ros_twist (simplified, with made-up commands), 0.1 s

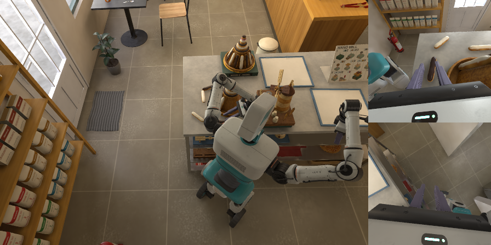R 381 -365 391, 1 -26 -97, -100 -4 0, 32. L 281 278 88, -56 52 -64, 65 76 5, 37. Base. Camera -597 -191 1565, 37 39 -85, 67 -74 -4

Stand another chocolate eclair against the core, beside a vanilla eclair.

right_twist: {linear: {x: 0.000, y: 0.000, z: 0.000}, angular: {x: 0.00, y: 0.00, z: 0.00}}
right_gripper: {position: 0.032}
left_twist: {linear: {x: -0.047, y: 0.092, z: -0.073}, angular: {x: 0.21, y: 0.29, z: -0.84}}
left_gripper: {position: 0.037}
cmd_vel: {linear: {x: 0.000, y: 0.000}, angular: {z: 0.00}}
